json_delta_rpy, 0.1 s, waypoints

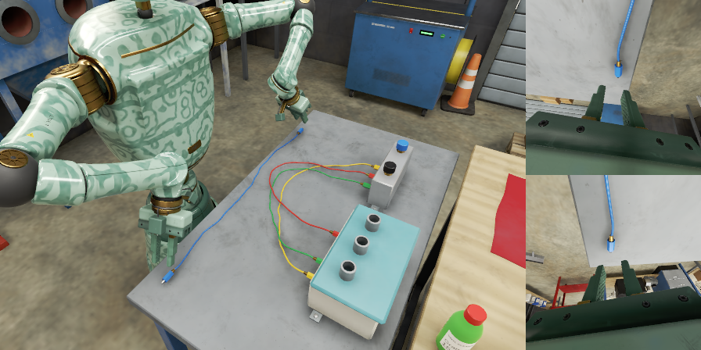R 352 -345 70, 15 -48 -86, 96 28 1, 27. L 339 356 70, 10 49 -86, -98 18 -1, 27. Base. Camera 813 -607 747, -42 62 -67, 84 54 -2

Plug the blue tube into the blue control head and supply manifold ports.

{"right": {"position": {"x": 2.2, "y": -0.6, "z": -20.2}, "rotation": {"roll": 0.0, "pitch": 0.0, "yaw": -6.6}}, "left": {"position": {"x": -0.3, "y": 0.1, "z": -19.9}, "rotation": {"roll": 0.0, "pitch": 0.0, "yaw": 5.4}}, "base": {"forward": -0.2, "left": 0.0, "turn_left": 0.0}}
